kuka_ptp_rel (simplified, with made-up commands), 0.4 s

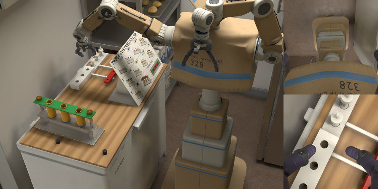R joints -19 129 -74 86 -21 33 -26, -23 -768 163, -40 -17 -90, -40 92 0, 45, tips 0 -31 146, 0 30 147. L joints 167 -14 -126 77 -28 83 -63, 284 -10 434, 0 0 -100, 0 -100 0, 126, tips 0 75 146, 0 -74 147. Torso joints 542. Base. Camera 1638 288 1390, -72 -31 -63, -36 93 -5

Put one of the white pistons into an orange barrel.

R: PTP_REL {A1 3.77, A2 -3.39, A3 -14.02, A4 7.50, A5 10.91, A6 -20.77, A7 -14.76}
R: GRIP(44.3)
L: PTP_REL {A1 -0.09, A2 -0.07, A3 -0.11, A4 -0.13, A5 0.04, A6 0.04, A7 -0.05}
